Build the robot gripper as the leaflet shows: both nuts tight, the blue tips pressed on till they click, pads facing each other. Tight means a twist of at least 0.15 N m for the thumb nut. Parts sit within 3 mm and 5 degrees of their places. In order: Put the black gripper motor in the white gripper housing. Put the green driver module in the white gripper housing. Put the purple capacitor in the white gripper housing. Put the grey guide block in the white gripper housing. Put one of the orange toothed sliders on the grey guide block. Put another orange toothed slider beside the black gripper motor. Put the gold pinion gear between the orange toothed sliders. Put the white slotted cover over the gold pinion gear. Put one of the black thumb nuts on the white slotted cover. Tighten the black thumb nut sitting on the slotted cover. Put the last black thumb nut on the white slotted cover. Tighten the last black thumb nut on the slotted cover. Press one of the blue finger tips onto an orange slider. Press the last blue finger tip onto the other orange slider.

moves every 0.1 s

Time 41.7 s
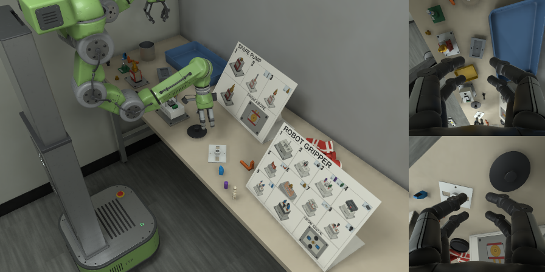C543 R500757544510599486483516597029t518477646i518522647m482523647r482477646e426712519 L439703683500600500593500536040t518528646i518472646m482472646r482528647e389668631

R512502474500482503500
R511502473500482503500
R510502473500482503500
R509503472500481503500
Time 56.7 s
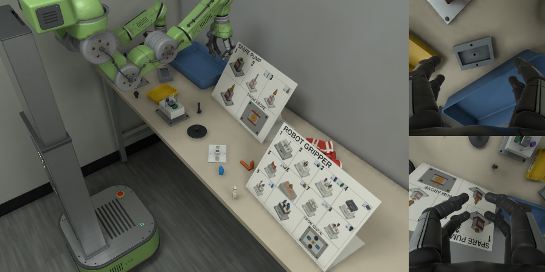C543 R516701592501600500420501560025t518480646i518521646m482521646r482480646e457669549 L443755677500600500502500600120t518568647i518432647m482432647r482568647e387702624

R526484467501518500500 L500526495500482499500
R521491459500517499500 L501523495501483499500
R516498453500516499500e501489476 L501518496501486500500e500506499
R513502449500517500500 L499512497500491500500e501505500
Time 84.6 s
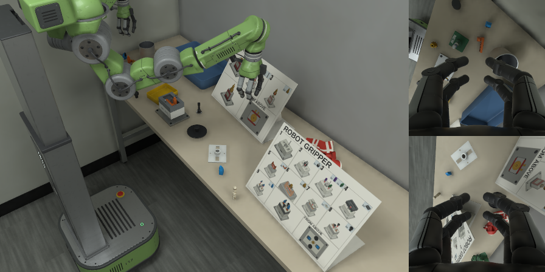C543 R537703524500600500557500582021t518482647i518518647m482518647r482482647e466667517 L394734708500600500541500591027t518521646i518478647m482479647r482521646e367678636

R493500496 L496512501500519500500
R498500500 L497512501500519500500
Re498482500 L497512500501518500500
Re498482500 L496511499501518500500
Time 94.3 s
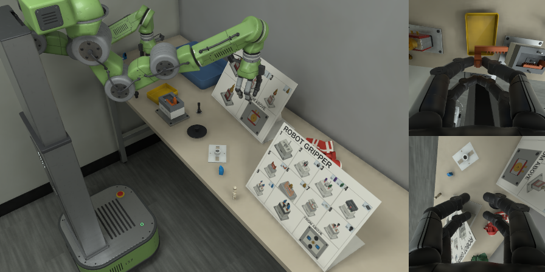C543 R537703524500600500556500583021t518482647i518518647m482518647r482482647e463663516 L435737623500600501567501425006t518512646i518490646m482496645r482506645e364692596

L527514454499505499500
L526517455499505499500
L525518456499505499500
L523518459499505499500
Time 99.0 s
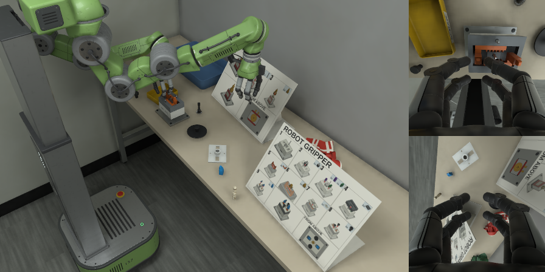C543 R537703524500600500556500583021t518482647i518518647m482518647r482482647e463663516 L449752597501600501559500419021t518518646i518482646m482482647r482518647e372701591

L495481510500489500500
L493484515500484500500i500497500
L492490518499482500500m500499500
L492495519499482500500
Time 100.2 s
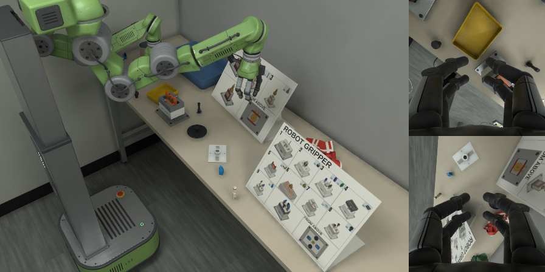C543 R537703524500600500556500583021t518482647i518518647m482518647r482482647e463663516 L441742620501600500599499486027t518521646i518478646m482478647r482521647e369699596

L492496518500482500500
L492495518500481500500
L492495518500481500500
L492495518501482500500
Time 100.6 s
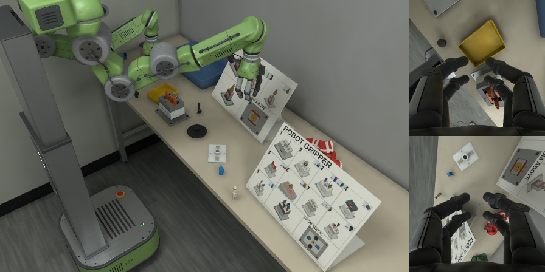C543 R537703524500600500556500583021t518482647i518518647m482518647r482482647e463663516 L438740628501600500599499514027t518521646i518478646m482478647r482521647e369699598

L492496518500482500500
L492496518500482500500
L492496518500482500500
L492495517500482500500
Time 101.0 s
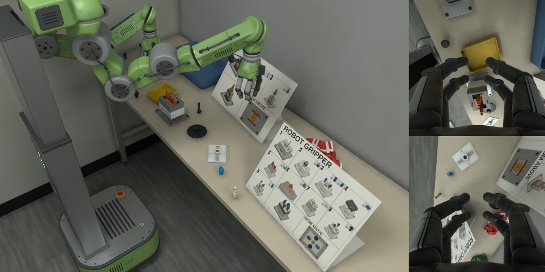C543 R537703524500600500556500583021t518482647i518518647m482518647r482482647e463663516 L436739636501600500591499541027t518521646i518478646m482478647r482521647e370699600

Re501501501 L491495517500482500500e500494505
L490496517500482500500e500494505
L489497516500482500500
L489497515500482500500
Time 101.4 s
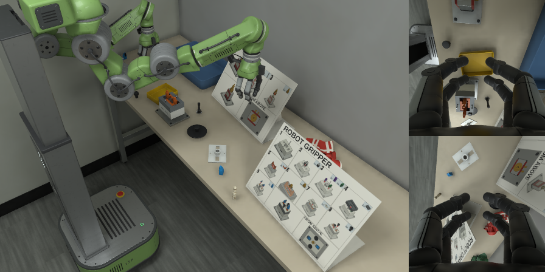C543 R537703524500600500556500583021t518482647i518518647m482518647r482482647e463664516 L432737643501600500576499564027t518521646i518478646m482478647r482521647e370698602

L489496515500482500500
L488497514500482500500
L487497513500481500500
L486497513500481500500
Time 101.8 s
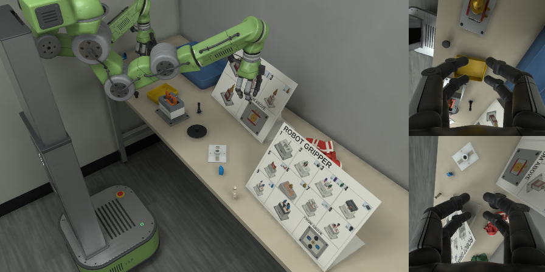C543 R537703524500600500556500583021t518482647i518518647m482518647r482482647e463664516 L427736649501600500555499584027t518521646i518478646m482478647r482521647e369698604

L486498512500482500500
L485499511500482500500
L484498511500482500500
L484498510500482501500
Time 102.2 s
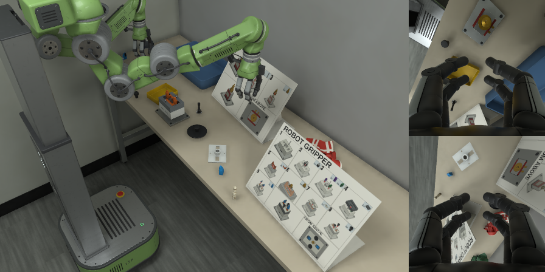C543 R537703524500600500556500583021t518482647i518518647m482518647r482482647e463664516 L421735654501600500530499595027t518521646i518478646m482478647r482521647e367699605

L483499509500482501500
L482499509500482500500
L482499509500482500500
L481500508500482500500
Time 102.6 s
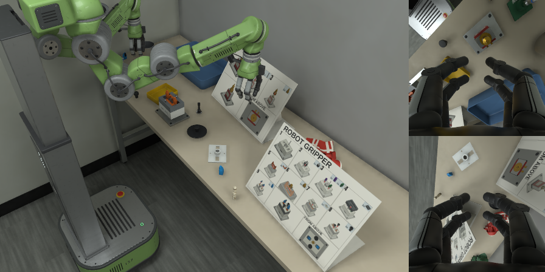C543 R537703524500600500556500583021t518482647i518518647m482518647r482482647e463664516 L414735658501600500502500600027t518521646i518478646m482478647r482521647e365700605

L481500507500482500500
L481500507500481500500
L481499508500481500500
L480500508500482501500
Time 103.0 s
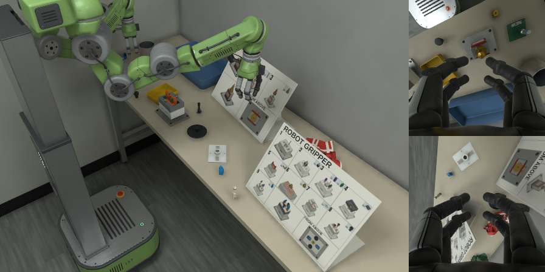C543 R536703524500600500556500583021t518482647i518518647m482518647r482482647e463664516 L406735662501600501474500597027t518521646i518478646m482478647r482521647e362701605

L481500507500482500500
L481500507500482500500
L481500507499482500500
L481499508500482500500
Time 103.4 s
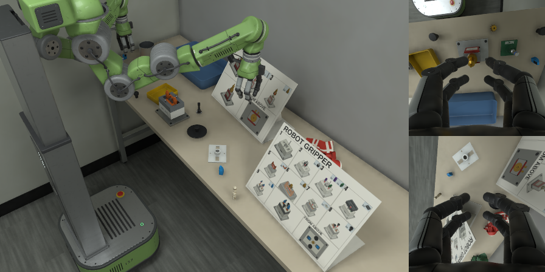C543 R537703524500600500556500583021t518482647i518518647m482518647r482482647e463664516 L398735665501600500448500586027t518521646i518478646m482478647r482521647e360701604

L481500508500482501500
L481501507500482501500
L481501507500482500500
L482502507500481500500
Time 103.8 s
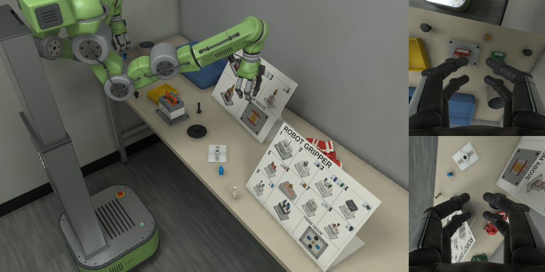C543 R537703524500600500556500583021t518482647i518518647m482518647r482482647e463664516 L390736669501600500427500568027t518521646i518478646m482478647r482521647e358701605

L483504507500481500500
L483507506500482500500
L483509506500482500500
L485512506500482500500
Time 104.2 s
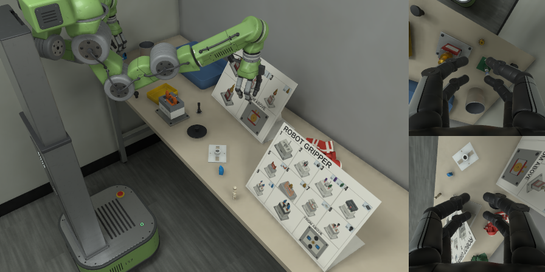C543 R536703524500600500556500583021t518482647i518518647m482518647r482482647e463664516 L383739672501600500411501545027t518521646i518478646m482478647r482521647e356704605

L486517505500482501500
L488523505500482501500
L490531504500482500500
L494539502500483500500
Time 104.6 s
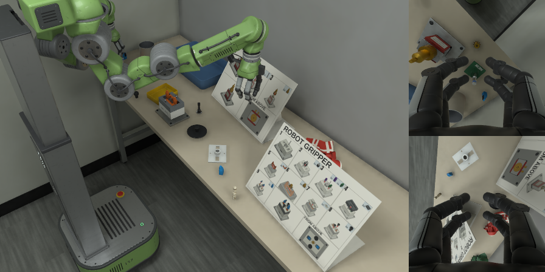C543 R536703524500600500556500583021t518482647i518518647m482518647r482482647e463664516 L379751674500600500402500519027t518521646i518478646m482478647r482521647e356713606

L497546500501485500500
L499542499501487500500
L499530499500491500500
L499517499500495500500
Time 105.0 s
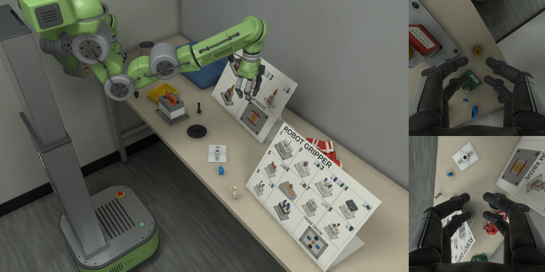C543 R536703524500600500556500583021t518482647i518518647m482518647r482482647e463664516 L379767674500600499400500502027t518521646i518478646m482478647r482521647e355722603

hold
L499501499
hold
hold
hold
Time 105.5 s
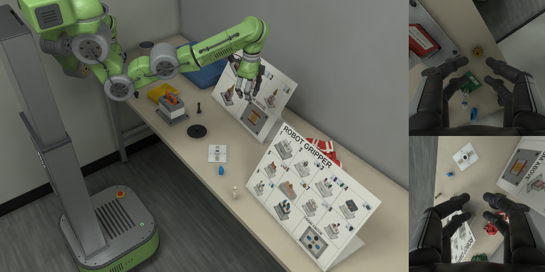C543 R536703524500600500556500583021t518482647i518518647m482518647r482482647e463664516 L379768674500600500400500501027t518521646i518478646m482478647r482521647e355722603

L499505499
L498511499
L498515499
L498518499
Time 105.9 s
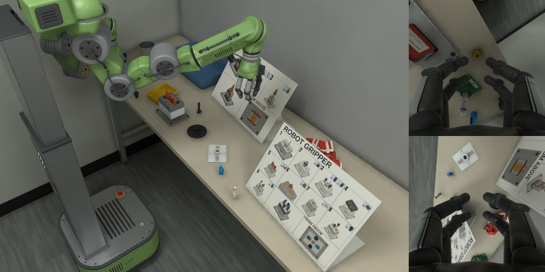C543 R536703524500600500556500583021t518482647i518518647m482518647r482482647e463664516 L379772674500600500400500501027t518521646i518478646m482478647r482521647e354723602

L499517499
L499512499501500499500
L499506500
hold
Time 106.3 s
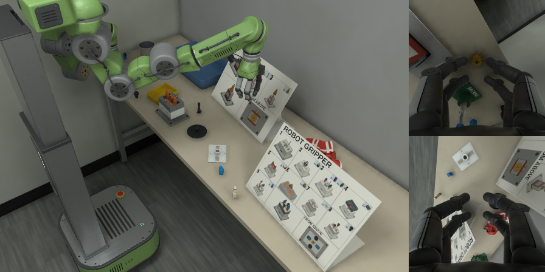C543 R536703524500600500556500583021t518482647i518518647m482518647r482482647e463664516 L378778674500600500400500501027t518521646i518478646m482478647r482521647e354724601

hold
Lt500498500i500502500m500503500r500497500
Lt500496500i500505500m500505500r500495500
Lm500505500
Lt500496500i500505500m500505500r500495500
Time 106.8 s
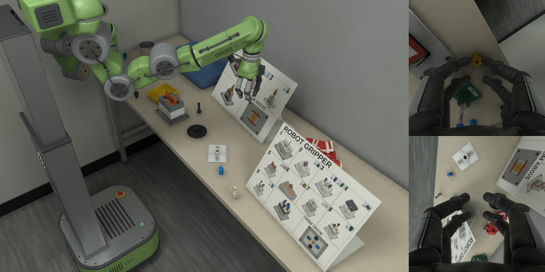C543 R536703524500600500556500583021t518482647i518518647m482518647r482482647e463664516 L378778674500600501400500501020t518518646i518482646m482482647r482518647e354724601

Lt500496500i500505500m500505500r500495500
Lt500496500i500505500m500505500r500495500
Lt500496500i500505500m500505500r500495500
Lt500501500i500500499m500505500r500495500
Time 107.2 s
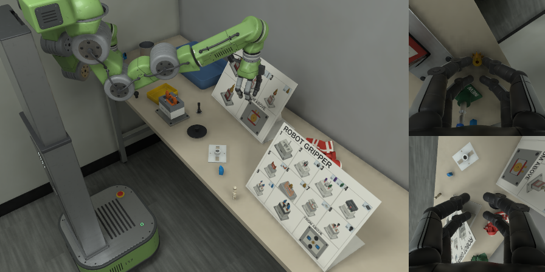C543 R536703524500600500556500583021t518482647i518518647m482518647r482482647e463664516 L378778674500600501400500501012t518514646i518486647m482488647r482512647e354724601

Lm500505500r500495500
Lm500505500r500495500
Lm500505500r500495500
Lt500496498i500506498m500505497r500495497
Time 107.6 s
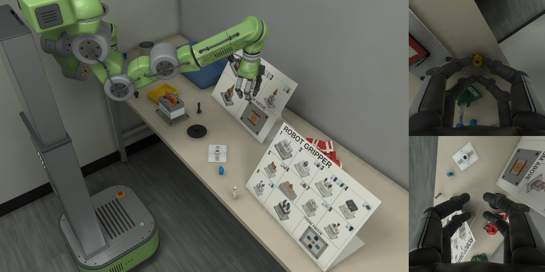C543 R536703524500600500556500583021t518482647i518518647m482518647r482482647e463664516 L378778674500600501400500501014t518516646i518485646m482493647r482507647e354724601

Lt500491497i500512496m500511494r500489494
Lt500488496i500517494m500516491r500485491
L499499499i500515494
L499494499m500514493r500486493
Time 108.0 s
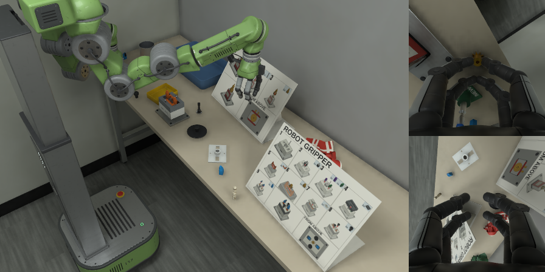C543 R536703524500600500556500583021t518482647i518518647m482518647r482482647e463664516 L378778674500600501400500501009t518513646i518488646m482494646r482505645e354724601

L500488500
L499482500
L499477499
L499479500
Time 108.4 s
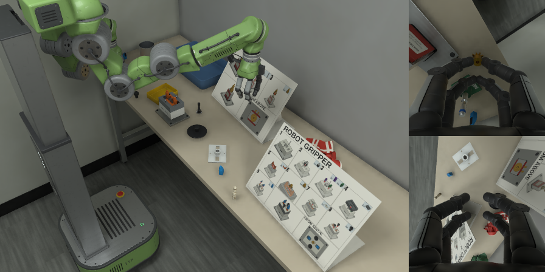C543 R536703524500600500556500583021t518482647i518518647m482518647r482482647e463664516 L378770674501600501400501501009t518513646i518488646m482494646r482505645e354723601

L499486500
L499493500
hold
hold
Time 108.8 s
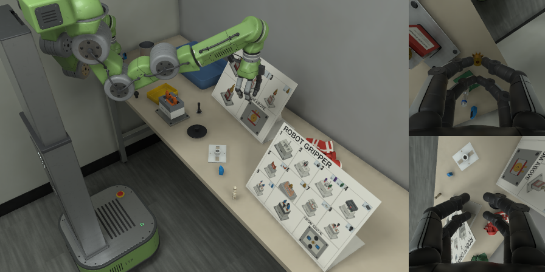C543 R536703524500600500556500583021t518482647i518518647m482518647r482482647e463664516 L378767674500600501400500501009t518513646i518488646m482494646r482505645e354722602

L499491500
L499480500500501500500
L499467499500503500500
L501456499499505500500
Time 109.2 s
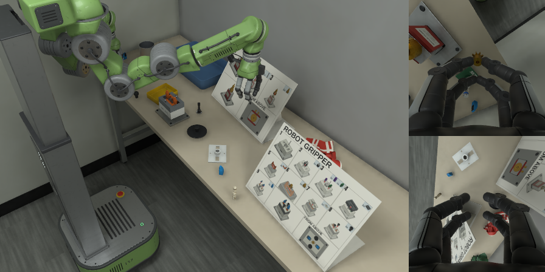C543 R536703524500600500556500583021t518482647i518518647m482518647r482482647e463664516 L378758674501600501400500503009t518513646i518488646m482494646r482505645e355720604

L507451497499508500500
L516452493500511500500
L528462487500514501500
L537475484500517501500
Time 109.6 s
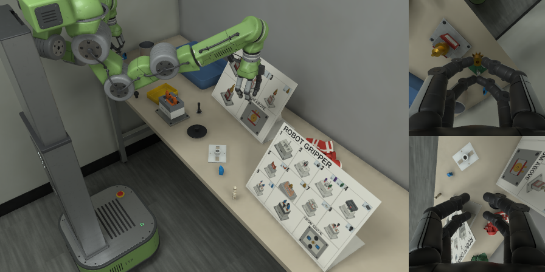C543 R536703524500600500556500583021t518482647i518518647m482518647r482482647e463664516 L386739670500600501402500519009t518513646i518488646m482494646r482505645e357705604

L544487482499518500500
L547495481499518499500
L547499481500518499500
L547500480500519499500
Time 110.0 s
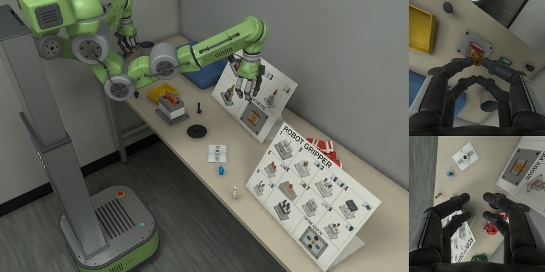C543 R537703524500600500556500583021t518482647i518518647m482518647r482482647e463664516 L406736662499600501411499545009t518513646i518488646m482494646r482505645e362701605

L546499478500519499500
L544499476499518499500
L541499474499518499500
L538499470500518499500
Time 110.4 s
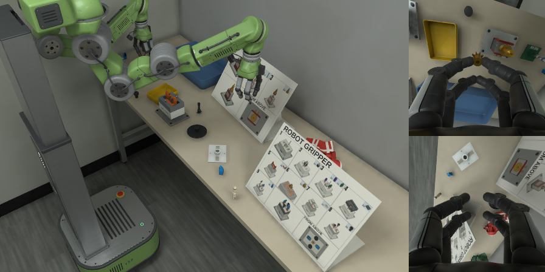C543 R537703524500600500556500583021t518482647i518518647m482518647r482482647e463664516 L425736651499600500427499568009t518513646i518488646m482494646r482505645e370700606

L534499465500518499500
L531499462500518499500
L528499459499518499500
L526499456499518499500
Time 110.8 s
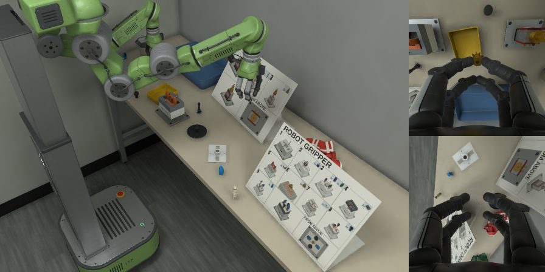C543 R537703524500600500556500583021t518482647i518518647m482518647r482482647e463664516 L440736634499600501448499586009t518513646i518488646m482494646r482505645e375700602

L525499455499518499500
L524499456500518500500
L525499455500519500500
L525500455499519499500
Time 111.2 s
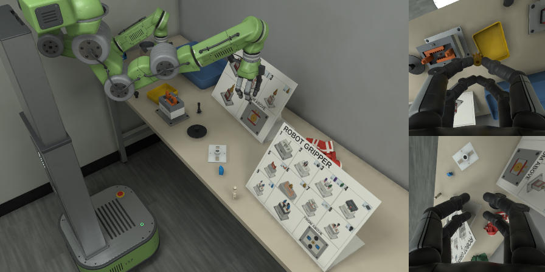C543 R537703524500600500556500583021t518482647i518518647m482518647r482482647e463664516 L449736617499600502471498596009t518513646i518488646m482494646r482505645e381699597

L525501456499518499500
L524506457499517499500
L519520465499514499500
L513531475499510499500
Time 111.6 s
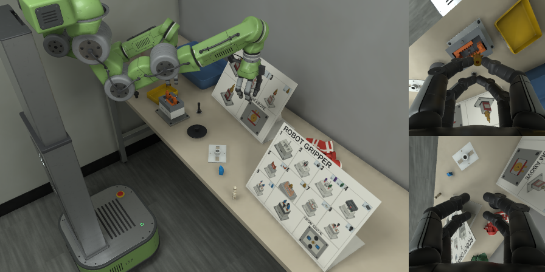C543 R537703524500600500556500583021t518482647i518518647m482518647r482482647e463664516 L461740596499600501499499600009t518513646i518488646m482494646r482505645e388701592

L506529487499506499500
L501521496
L498511501
hold
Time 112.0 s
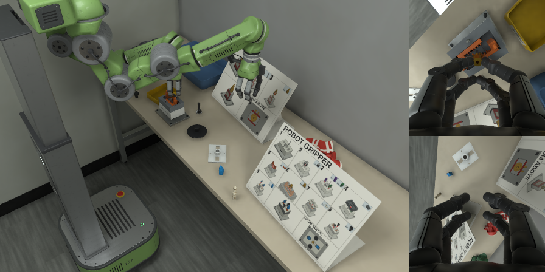C543 R537703524500600500556500583021t518482647i518518647m482518647r482482647e463664516 L463750592499600501505499600009t518513646i518488646m482494646r482505645e389707591

Le497478500
hold
L499500500
hold
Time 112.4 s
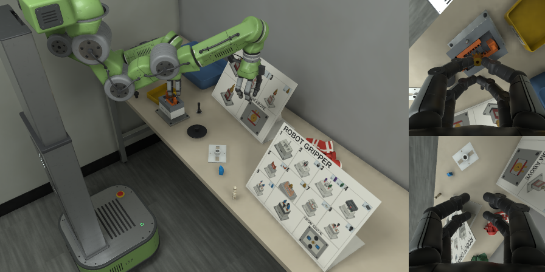C543 R537703524500600500556500583021t518482647i518518647m482518647r482482647e463664516 L463750592500600500505500600009t518513646i518488646m482494646r482505645e388707591

hold
L498502500501500500500
L497505500502501500500
L497507499
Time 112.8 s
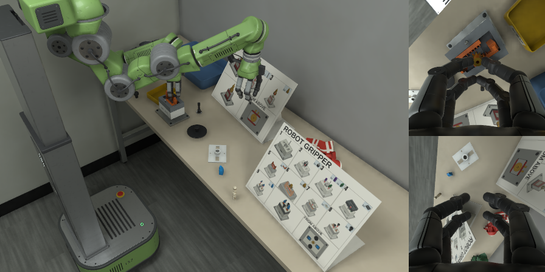C543 R537703524500600500556500583021t518482647i518518647m482518647r482482647e463664516 L463752592499600502505498600009t518513646i518488646m482494646r482505645e388708590

L498507499
L499506500
L499506501
L499506501
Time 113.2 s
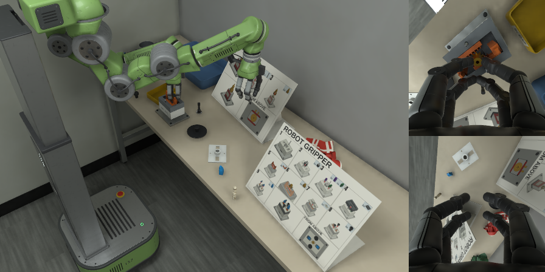C543 R537703524500600500556500583021t518482647i518518647m482518647r482482647e463664516 L463755592499600502505498600009t518513646i518488646m482494646r482505645e388709590

L498505500
L498502500
hold
hold
L499500500t500495498i500507497m500507497r500493497
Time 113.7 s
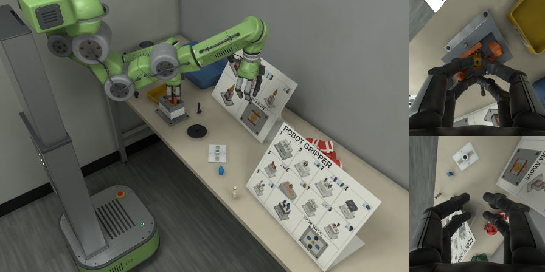C543 R537703524500600500556500583021t518482647i518518647m482518647r482482647e463664516 L463756592499600502505498600009t518513646i518488646m482494646r482505645e387710590

Lt500499500i500501500m500501500r500499500
Lt500501500i500499500m500499500r500501500
Lt500502500i500499500m500499500r500501500
Lt500502499i500498499m500498499r500502499
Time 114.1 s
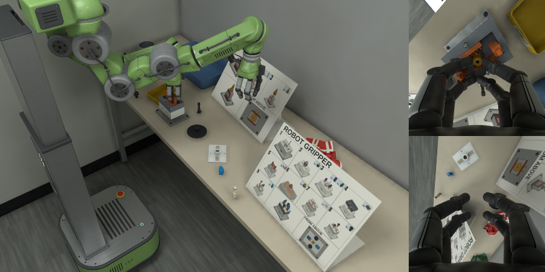C543 R537703524500600500556500583021t518482647i518518647m482518647r482482647e463664516 L463757592499600502505498600013t518515646i518486646m482493646r482507646e387710590

Lt500502500i500498500m500497500r500502500
Lt500503500i500497500m500497500r500503500
Lt500501500m500492500r500508500
Lm500492500r500508500
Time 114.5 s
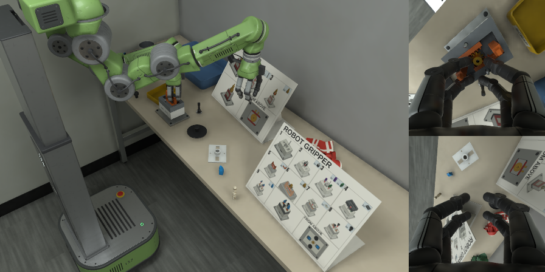C543 R537703524500600500556500583021t518482647i518518647m482518647r482482647e463664516 L463757592499600502505498600019t518518646i518483646m482487646r482513646e387710590

Li500499501m500494501r500506501
L498496500r500504501
L499492500t500500501r500502501
L499486500m500499500
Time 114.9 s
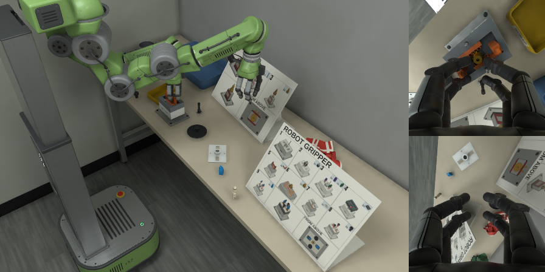C543 R537703524500600500556500583021t518482647i518518647m482518647r482482647e463664516 L463754592500600502505498600019t518518647i518482647m482483647r482517647e387709590

L499479501
L498478500
L498483500
L499490500
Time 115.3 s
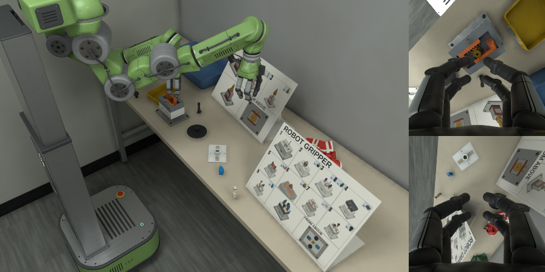C543 R537703524500600500556500583021t518482647i518518647m482518647r482482647e463664516 L463747592500600502506498600019t518518647i518482647m482482647r482518647e388706590

hold
hold
hold
R495507500t500494500i500506500m500506500r500495500 L495497508500498500500
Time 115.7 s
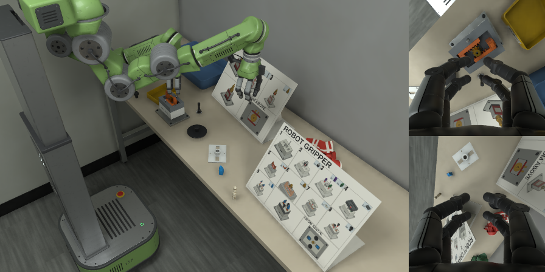C543 R537704524500600500556500583021t518481647i518518647m482518647r482481647e463664516 L463746592499600502505498600019t518518647i518482647m482482647r482518647e389705590

R491517500500501500500t500491500i500509500m500509500r500491500 L490493517500496500500
R486530499 L485489529500493500500
R482542499500502500500 L480487539500490500500
R480549499 L477485545500488500500
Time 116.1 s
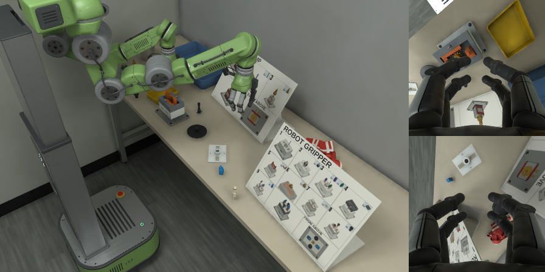C543 R531719523499600500558500581038t518473647i518527647m482527647r482473647e458675516 L456741606500600502493498600019t518518647i518482647m482482647r482518647e385704594

R480550499500502500500 L477484547500488500500
R480551499500502500500 L478483548500488500500
R480551499500502500500e478532498 L478484547500488500500
R480551499500502500500e477529498 L477484547500488501500
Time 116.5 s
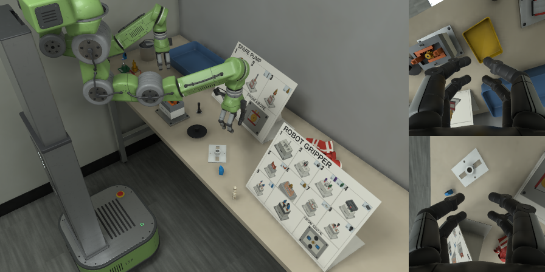C543 R523742523499600500560501580038t518473647i518527647m482527647r482473647e448691515 L447734627500600501475499597019t518518647i518482647m482482647r482518647e380700600

R480550498500502499500e478528498 L477484547501488501500
R480550499500502499500 L477483548501487500500
R481546499500502500500 L476484548500487500500
R485534499 L477484547500488500500
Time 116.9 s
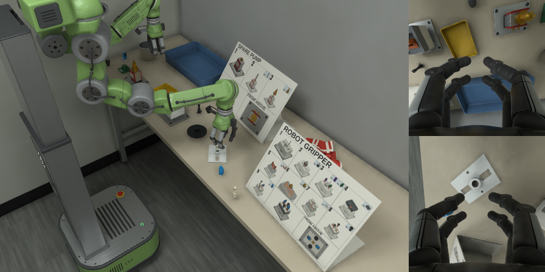C543 R515763523499600500563501578038t518473647i518527647m482527647r482473647e439702514 L438727648500600500457500590019t518518647i518482647m482482647r482518647e378694607

R490522499500501499500 L477483547501488500500
R495511499 L477483547501488500500
L477483547500488501500
L478483547500488501500
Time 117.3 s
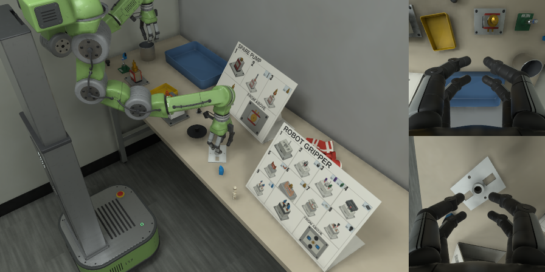C543 R513767522500600500563500578038t518473647i518527647m482527647r482473647e436705514 L429720669499600500441500581019t518518647i518482647m482482647r482518647e378686617

R499499500 L478483547501488500500
L477484546501488500500
L477483546501488500500
L477483546501488500500
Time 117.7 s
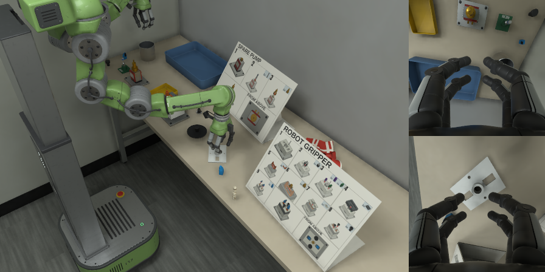C543 R513767523500600500563500578038t518473647i518527647m482527647r482473647e436705514 L420713690499600500428500569019t518518647i518482647m482482647r482518647e379679630

L477483546501488500500
L478483547501487499500
L478483544501487499500
L475485529501487500500
